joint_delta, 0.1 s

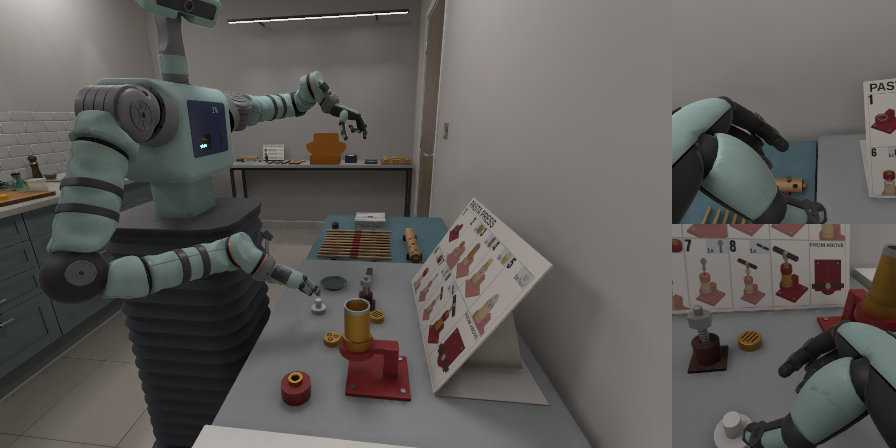R joints 0 40 -51 118 -7 -61 135, 343 -126 89, 33 57 -75, 86 -50 0, 31, tips 13 9 104, 13 69 105, 5 36 62. L joints 65 80 -46 135 89 -95 142, 438 201 441, 24 -43 -87, -87 -50 0, 34, tips 13 -7 105, 13 -71 105, 5 -36 62. Torso joints 370. Base. Camera 509 -828 499, -12 94 -32, 99 13 -2

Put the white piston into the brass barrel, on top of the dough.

R513503482466482553487501t500500500i500500500m500500500 Lt500500500i500500500m500500499 B500500500
